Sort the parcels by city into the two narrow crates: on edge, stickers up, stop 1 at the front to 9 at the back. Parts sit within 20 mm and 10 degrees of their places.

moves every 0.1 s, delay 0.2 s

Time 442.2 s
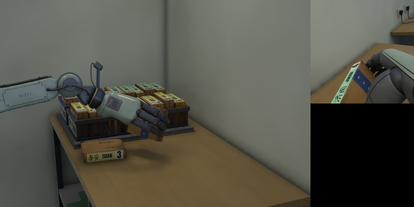C516 R493603560558556560572500430115t519485646i527631645m505629648r484628644e355575518

R508503500507509493500t499510502i500498501
R507506500506508493500
R506513500505507494500
R505518500504506494500
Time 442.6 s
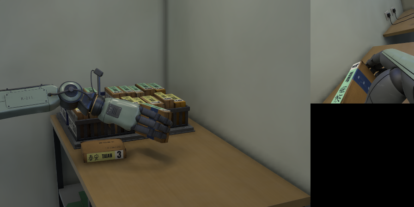C516 R496605560570543556563500422115t519486646i527632645m505629648r484629644e356575519

R504519500503505495500
R501517501502502498500
R500512500
R500506499
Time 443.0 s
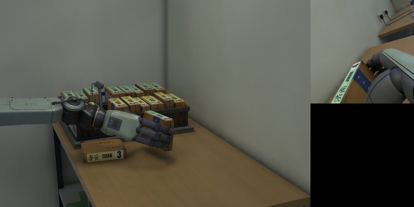C516 R498613561575538554559500419115t519487646i527632645m505629648r484629644e359575520

hold
hold
R500501500501500499500
R499504500501501498500
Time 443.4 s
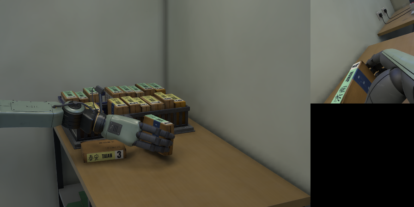C516 R498614560575537554559500419115t519487646i527632645m505629648r484629644e360575521

R499507499501501497500
R498510499502501496500
R498508499
R499504500501500498500t500506501i500497501m501497500r500496501
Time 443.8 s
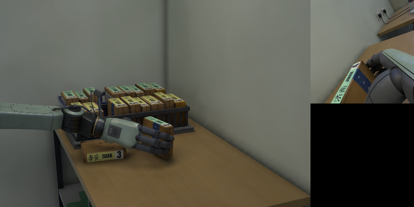C516 R498617560577533554558499418115t519487646i527632645m505629648r484629644e360575521

Rt500502500i500499500m500499500r500499500
R500500499t500499500i500501500m500501500r500501500
R500499499i500501500
R500498499t500499499i500501499m500501499r500501499
